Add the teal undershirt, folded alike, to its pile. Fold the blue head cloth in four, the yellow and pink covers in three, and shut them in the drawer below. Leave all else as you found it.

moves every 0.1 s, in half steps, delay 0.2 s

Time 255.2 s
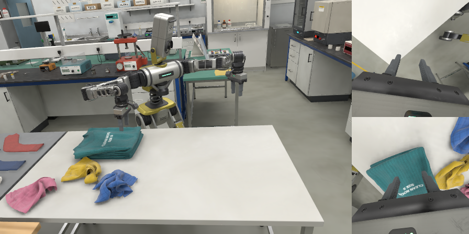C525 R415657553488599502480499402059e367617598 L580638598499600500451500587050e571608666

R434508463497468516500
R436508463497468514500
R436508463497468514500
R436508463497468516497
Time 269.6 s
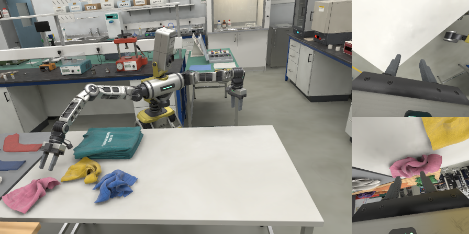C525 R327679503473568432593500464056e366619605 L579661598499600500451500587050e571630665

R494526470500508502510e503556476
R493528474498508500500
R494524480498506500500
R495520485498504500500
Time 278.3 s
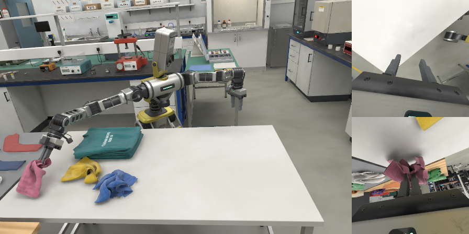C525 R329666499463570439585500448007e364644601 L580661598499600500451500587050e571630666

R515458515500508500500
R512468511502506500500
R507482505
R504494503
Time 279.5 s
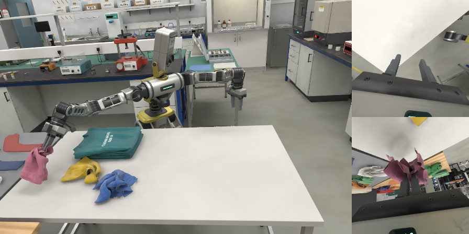C525 R333654504459571443582501442007e364643601 L580661598499600500451500587050e571630666

R500472500e500470502 L500472500e500472500
R500458500e500460500 L500460500e500460500
R500450500e500452500 L500452500e498454500
R500450500e500452500 L500450500e498454498
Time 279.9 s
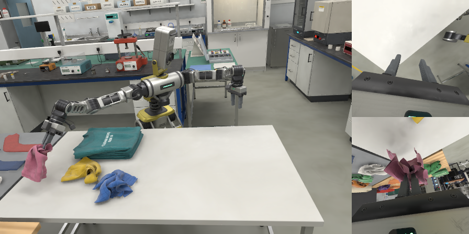C525 R333648504459571443582500442007e364637601 L580655598499600500451500587050e570625665

R500454500e500454500 L500454500e498456500
R500458500e500458500 L500458500e500458500
R500460500e500460500 L500458500e500460500
R500460500e500460500 L500458500e500458500
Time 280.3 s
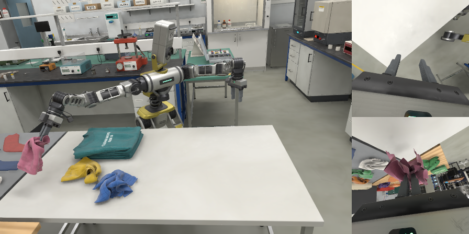C525 R333639504459571443582501442007e364629601 L580646598499600500451500587050e570618665

R500458500e500458500 L500458500e500458500
R500458500e500458500 L500460500e500458500
R500462500e500462500 L500462500e500462500
R500464500e500464500 L502464500e500464500
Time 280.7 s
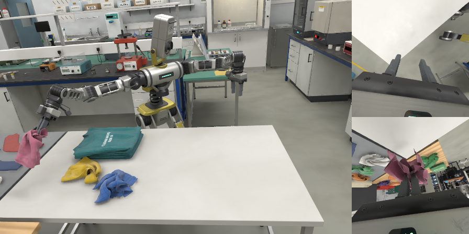C525 R333630504459571443582501442007e364620601 L579637598499600500451500587050e570608665

R500466500e500466500 L500466500e502466500
R500464500e500464500 L500466500e502462502
R500470500e500468502 L500470500e504466503
R500482500 L500482500e503480505
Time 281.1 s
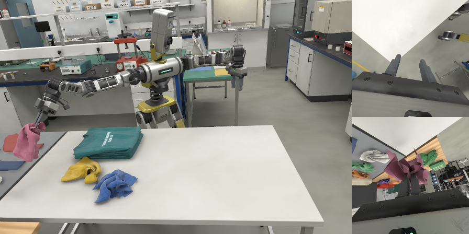C525 R333622504459571443582501442007e364612601 L579629598499600500451500587050e570600665

L500494500
hold
hold
hold
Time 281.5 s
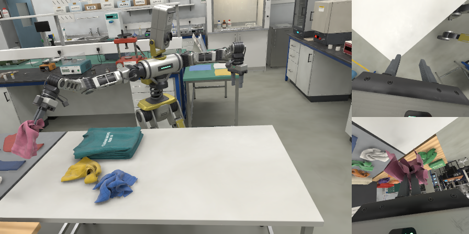C525 R333619504459571443582500442007e364608601 L580626598499600500451500587050e571596666

R500498500
hold
hold
hold
hold
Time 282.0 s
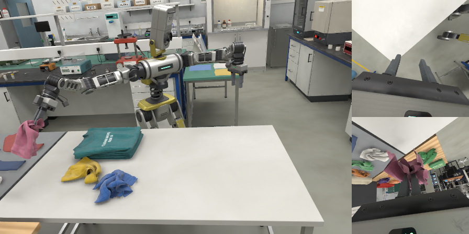C525 R333619504459571443582500442007e364608601 L580626598499600500451500587050e571596665

hold
hold
R517496509499504496500
R535494519498510491500
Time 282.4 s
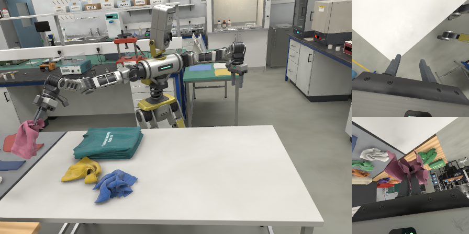C525 R333619504459571443582501442007e364608601 L580626598499600500451500587050e571596665

R557490529498514487500
R572488536499518484500
R580486540500520482500
R580488540500520480500
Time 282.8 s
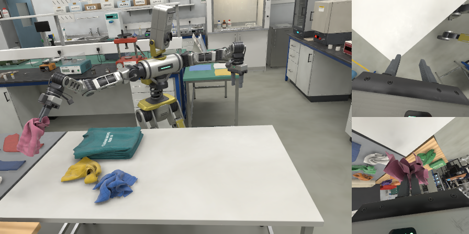C525 R342617509459573445577494436007e364613602 L580626598499600500451500587050e571596665

R582490538500520480500
R583492536500520480500
R583492534500520482500
R584494531500520482500
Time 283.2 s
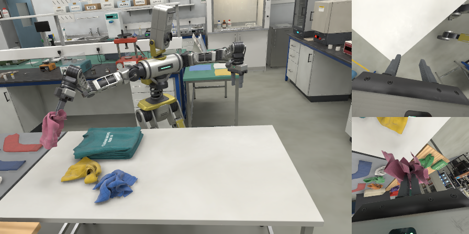C525 R357615516462577449566485427007e364613602 L580626598500600500451500587050e571596665

R584496527500520480500
R587498525502520480500
R587500525503518482500
R585502523503516482500
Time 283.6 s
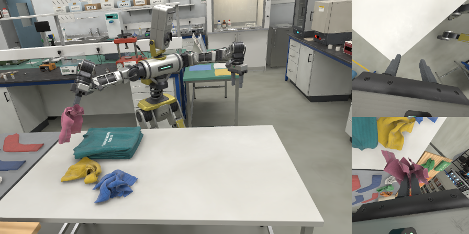C525 R374613523466582454552476418007e364607601 L580626598500600500451500587050e571596665

R586504521503514482500
R588504519503514482500e520444492
R590502520503514482500e527448487
R588500519503514482500
